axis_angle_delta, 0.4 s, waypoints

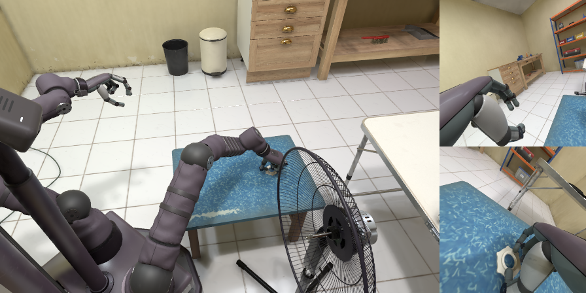R 767 -189 403, 0 0 -100, 65 -76 0, 19, tips 15 17 122, 16 66 123, 7 36 68, -9 36 59, -23 34 53. L 428 301 793, 50 -30 -81, -87 -18 -47, 34, tips 15 -17 139, 24 -66 140, 6 -66 141, -9 -32 70, -22 -32 62. Camera -80 -558 1406, 57 45 -69, 61 -79 -2

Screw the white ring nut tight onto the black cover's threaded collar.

right position: -0.1 0.0 3.1; rotation: 0.79 0.61 0.05 0.9; gripper: 0.4; thumb: 0.0 0.3 -0.1; index: 0.1 -0.4 -0.1; middle: 0.0 0.0 0.0; ring: 0.0 0.0 0.0; little: 0.0 0.0 0.0
left position: 0.0 0.0 0.0; gripper: 3.4; thumb: 0.0 0.0 0.0; index: 0.0 0.0 0.0; middle: 0.0 0.0 0.0; ring: 0.0 0.0 0.0; little: 0.0 0.0 0.0
